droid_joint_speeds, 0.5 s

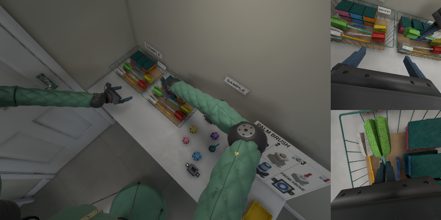R joints 86 13 -118 74 104 -42 155, 872 110 90, 6 34 -94, 98 -17 0, 6. L joints 79 69 -114 115 0 -29 -93, 750 356 150, 77 -28 -57, -34 -94 0, 107. Torso joints 796. Base. Camera 399 -142 1040, 36 20 -91, 43 -90 -3

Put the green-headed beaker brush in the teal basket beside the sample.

[-0.11, -0.08, -0.08, -0.15, -0.06, 0.12, 0.22, 1.00, 0.00, 0.00, 0.00, 0.00, 0.00, 0.00, 0.00, 0.03, 0.001, 0.000, 0.000, 0.000]
